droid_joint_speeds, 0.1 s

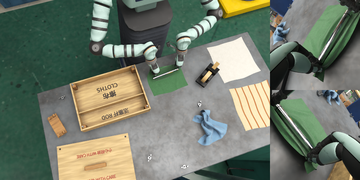R joints 45 37 -62 111 59 -96 92, 412 -75 895, -17 -3 -99, 96 21 -17, 0, tips 11 33 105, 18 38 104, 3 40 106. L joints 39 34 -55 111 58 -100 88, 410 80 891, -17 4 -99, -96 21 17, 0, tips 12 -33 106, 17 -42 106, 3 -41 106. Torso joints 336. Base. Camera 859 -358 2091, -29 10 -95, 31 95 1

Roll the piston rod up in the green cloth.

[0.16, -0.04, 0.05, -0.23, 0.37, -0.06, -0.12, 1.00, 0.000, 0.000, 0.000, 0.000, 0.000, 0.000, 0.000, 0.000, 0.000, 0.17, -0.08, 0.10, -0.27, 0.40, -0.10, -0.03, 1.00, 0.000, 0.000, 0.000, 0.000, 0.000, 0.000, 0.000, 0.000, 0.000, 0.000, 0.000, 0.000, 0.00]
